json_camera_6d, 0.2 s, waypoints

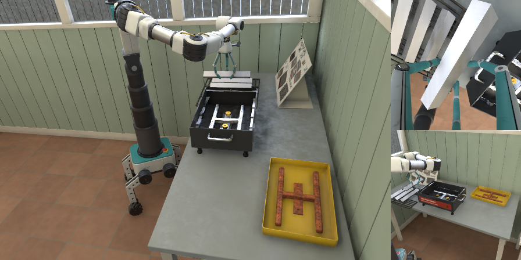R 176 -313 1700, 9 82 57, -21 58 -79, 67, tips 0 -48 199, 30 19 199, -30 19 199. Base. Camera 908, -9 -82 -57
{"arm": {"position": [0.176, -0.313, 1.700], "rotation": [0.973, 0.050, -0.225, -0.212, 0.576, -0.789], "gripper": 0.067, "thumb": [0.000, -0.048, 0.199], "index": [0.030, 0.019, 0.199], "middle": [-0.030, 0.019, 0.199]}, "base": [0.000, 0.000, 0.000]}

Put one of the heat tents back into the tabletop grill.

{"arm": {"position": [0.152, -0.276, 1.580], "rotation": [0.972, 0.057, -0.228, -0.218, 0.574, -0.789], "gripper": 0.051, "thumb": [0.000, -0.025, 0.196], "index": [0.025, 0.003, 0.196], "middle": [-0.025, 0.003, 0.196]}, "base": [0.000, 0.001, 0.000]}
